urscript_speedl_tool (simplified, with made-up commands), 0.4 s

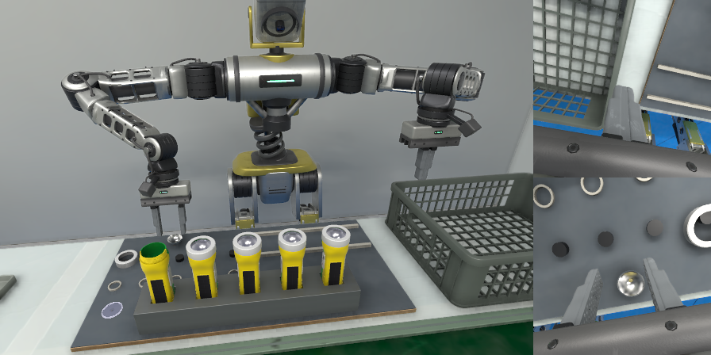R -246 443 618, 2 98 -19, -99 0 -12, 47. L 350 302 625, 0 100 0, -99 0 -11, 0. Base. Camera 520, -1 44 90, 100 2 0

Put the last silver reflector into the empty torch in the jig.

right: speedl(in_tool([-0.066, 0.006, 0.010, 0.00, -0.41, -0.01]), a=5)
right: rq_move(146)
left: speedl(in_tool([0.000, 0.000, 0.000, 0.00, 0.00, 0.00]), a=5)
left: rq_move(255)
set_base([0.000, 0.000, 0.000])
